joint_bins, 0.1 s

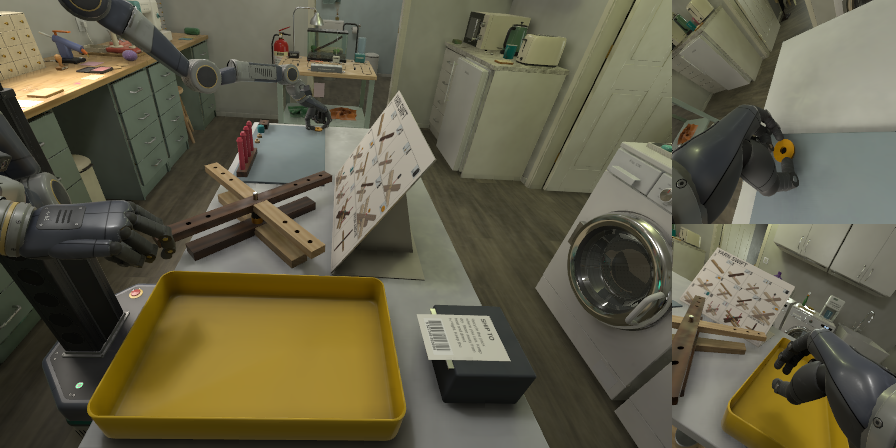R joints 18 11 45 108 58 -100 -50, 386 -353 953, 39 34 -86, 88 13 45, 12, tips 15 33 124, 24 60 126, 6 60 125, -10 40 66, -21 39 60. L joints 34 53 10 29 4 -46 -13, 604 554 808, 5 -7 -100, -86 -50 -1, 16, tips 17 -24 106, 18 -67 108, 6 -44 68, -10 -40 60, -21 -39 54. Torso joints 601. Base. Camera 615 -716 1276, 6 81 -58, 100 -2 6

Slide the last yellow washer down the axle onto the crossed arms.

128 128 128 128 128 128 128 33 128 128 128 128 128 128 128 128 128 128 128 128 128 128 128 128 128 128 131 128 125 128 2 128 128 128 128 128 128 128 128 128 128 128 128 128 128 128 128 128 128 128
